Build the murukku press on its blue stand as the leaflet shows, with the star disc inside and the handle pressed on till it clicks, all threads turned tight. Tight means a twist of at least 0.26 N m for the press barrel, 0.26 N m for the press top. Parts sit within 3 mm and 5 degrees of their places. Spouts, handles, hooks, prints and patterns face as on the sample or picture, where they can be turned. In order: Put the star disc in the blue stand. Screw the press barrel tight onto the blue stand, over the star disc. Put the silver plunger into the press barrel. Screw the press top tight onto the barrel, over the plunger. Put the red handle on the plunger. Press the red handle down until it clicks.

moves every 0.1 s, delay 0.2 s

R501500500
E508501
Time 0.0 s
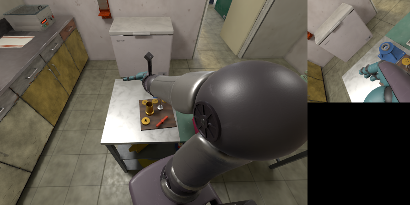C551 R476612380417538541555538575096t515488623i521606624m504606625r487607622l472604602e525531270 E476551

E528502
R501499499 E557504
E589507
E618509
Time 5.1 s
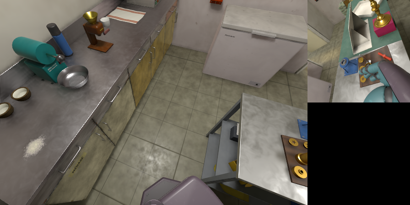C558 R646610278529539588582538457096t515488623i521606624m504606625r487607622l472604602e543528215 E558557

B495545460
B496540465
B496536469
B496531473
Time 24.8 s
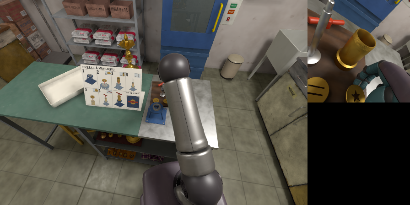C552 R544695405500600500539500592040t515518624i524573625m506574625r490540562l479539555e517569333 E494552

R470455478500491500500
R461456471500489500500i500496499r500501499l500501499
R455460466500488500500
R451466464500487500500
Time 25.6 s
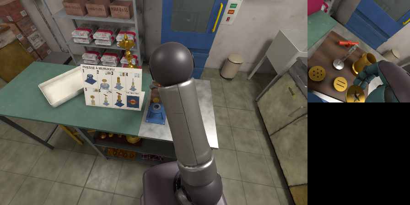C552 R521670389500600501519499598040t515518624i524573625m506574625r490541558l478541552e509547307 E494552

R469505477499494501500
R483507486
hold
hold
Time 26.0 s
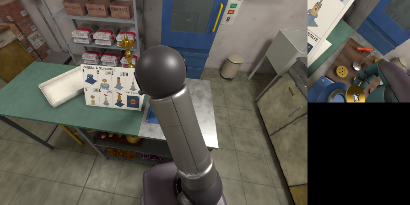C552 R509668380500600500510500599040t515518624i524573625m506574625r490541558l478541552e504545301 E494552

hold
hold
hold
R501503499
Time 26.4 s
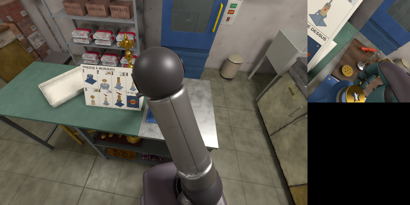C552 R506670379500600500509500600040t515518624i524573625m506574625r490541558l478541552e503545301 E494552

R500507499500501500500
R500509500
R500509500
R501507499500501500500
R501506499
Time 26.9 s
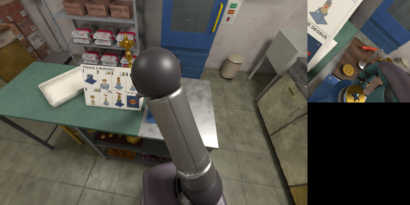C552 R506672379500600500510500600040t515518624i524573625m506574625r490541558l478541552e502547303 E494552

R501504499t501508499r500501500
R501503499
hold
hold
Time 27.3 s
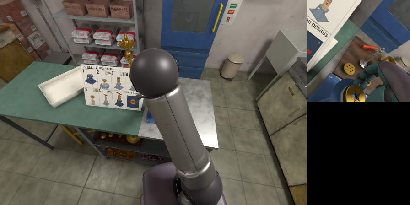C552 R506674379500600499510501599040t515518624i524573625m506574625r490542557l478541552e502548304 E494552

hold
Rt501506500i499497500m500497500
R501500499500499500500t500502500i500499500m500499500
Rt500499500i500501500m500501500
Rt500497500i500503500m500503500
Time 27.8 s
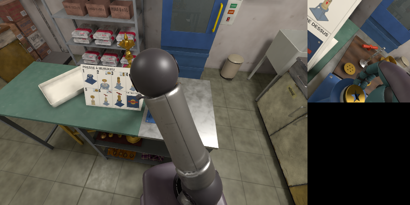C552 R506674379500600500510500599040t515518625i524573625m506574625r490542558l478541552e502548304 E494552

R501499499t500495500i500505500m500505500
hold
Rt500497500i500504500m500503500r500500502l500500502
Rt500499500m500502500r500498503l500499504
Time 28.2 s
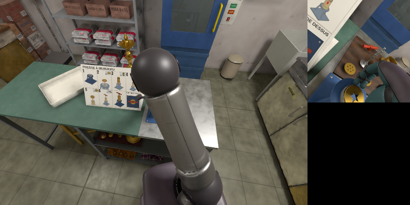C552 R506675379500600499509501600048t515514625i524577625m506578625r490542558l478541552e502548304 E494552

Ri500502500r500497504l500499503
Rr500498504l501498503
R501495499t500494500i500507500m500507500l501499504
R501488499r500500502
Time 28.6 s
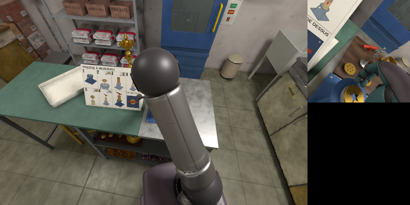C552 R506675379500600499509501600052t515512625i524580625m506580625r490540561l478540555e502548304 E494552

R504481504502499500500r500500502
R510477511505498501500r500500502
R520477523511496501500
R531479536518494501500r500501502
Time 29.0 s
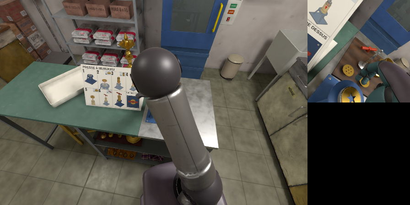C552 R506671379500600500509500600064t515507625i524586625m506587625r490540564l478539559e503547302 E494552

R538483546524492501500
R542487552526491500500e552510537
R543492556522490499500
R543496559514490498500
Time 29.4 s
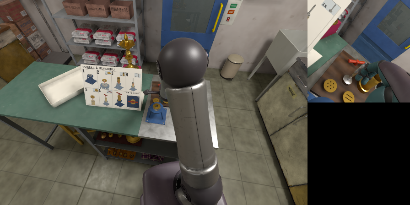C552 R517664394499597523501477597065t515507625i524586625m506587625r490540566l479539559e520545310 E494552

R543500560505490496500
R543505559499491495500
R538509552497493495500
R530514540
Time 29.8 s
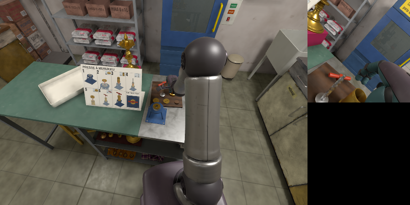C552 R528664412499594533490467594065t515507625i524586625m506587625r490540566l479539559e530550319 E494552

R520513525500498498500
R510509512
hold
hold
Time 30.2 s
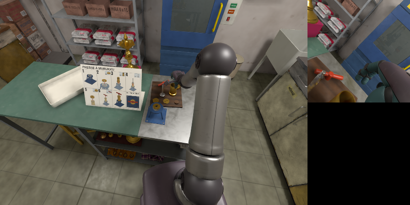C552 R538668424501595531485470594065t515507625i524586625m506587625r490540566l479539559e543558326 E494552

hold
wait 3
R499500499
hold
hold
